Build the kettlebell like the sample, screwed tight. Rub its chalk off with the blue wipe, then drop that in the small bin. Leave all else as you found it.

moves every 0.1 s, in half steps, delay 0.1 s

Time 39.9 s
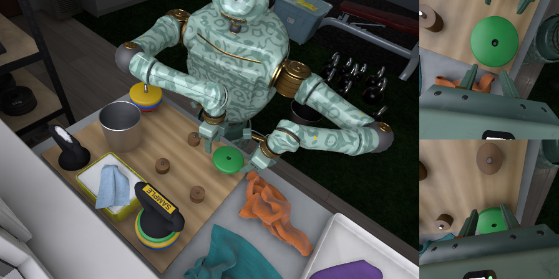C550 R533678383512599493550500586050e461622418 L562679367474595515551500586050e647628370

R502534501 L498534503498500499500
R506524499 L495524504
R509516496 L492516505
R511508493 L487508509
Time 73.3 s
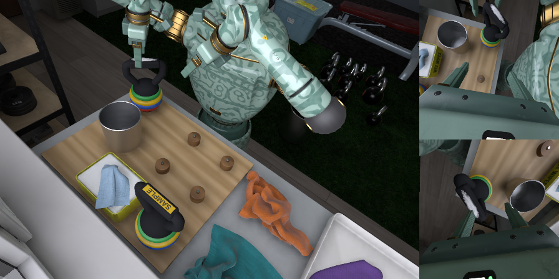C550 R465629423494600499515500401067e424590478 L510614406459585532561500579087e589599357

R490516407495444511500
R489516404495444511496
R490516402494446510500
R490516402490446508500
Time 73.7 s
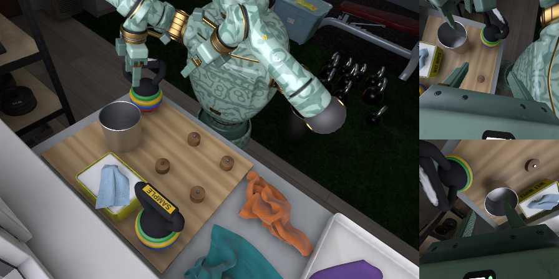C550 R462632402488599493553500415063e429589465 L510614406459585532561500579087e589599357

R490516402490446508500
R492518403490446508496
R495516402489444507500
R494518404490446505500
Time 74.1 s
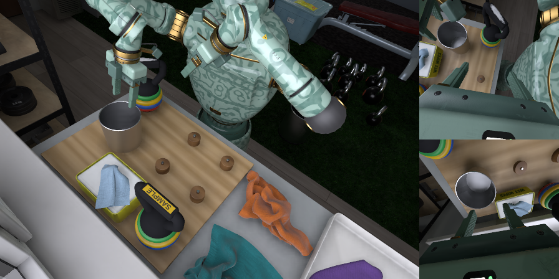C550 R460635381488598482582500443059e433591454 L510614406459585532561500579087e589599357

R493522406488448504500
R494528407488448504497
R495532410487450501500
R497536414487450501500
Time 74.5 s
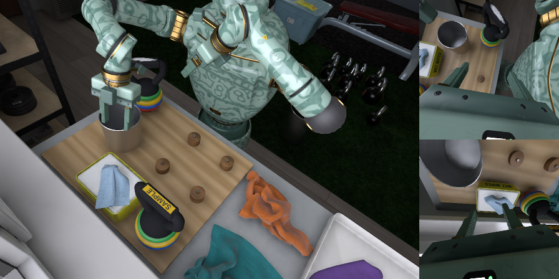C550 R459641361495596472598499478056e437598443 L510614406459585532561500579087e589599357

R498538416487452501500
R499542419488454500496
R498546421489456498500
R499542433491462499500
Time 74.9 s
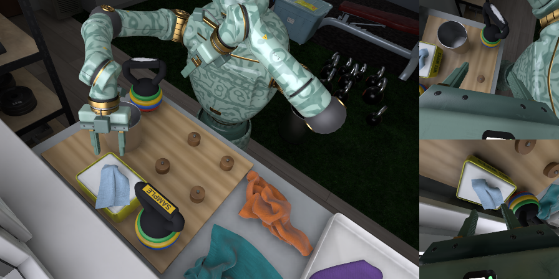C550 R458651341508593465599498517052e443607433 L510614406459585532561500579087e589599357

R498532450491470499500
R499520468493480500500
hold
R501502498
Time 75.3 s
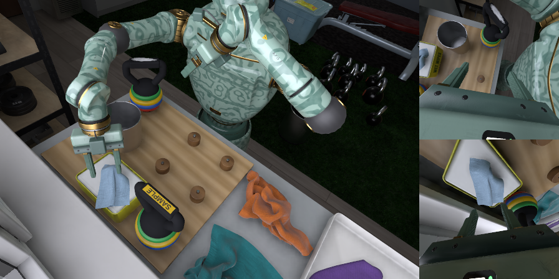C550 R458655336512592463596499528052e448612428 L510614406459585532561500579087e589599357

hold
hold
Re501492498
R500498500e505478503
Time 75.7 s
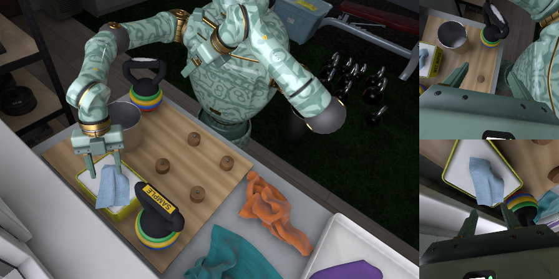C550 R458655336512592463596499528052e448612428 L510614406459585532561500579087e589599357

Re509472501
Re511470502
Re512470503
R502498501e515470502
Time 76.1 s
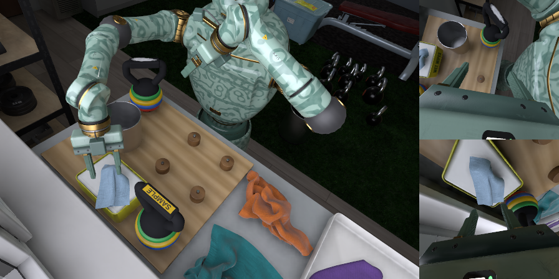C550 R458655336512592463596499528052e450605428 L510614406459585532561500579087e589599357

Re517472499
hold
R500498500
hold
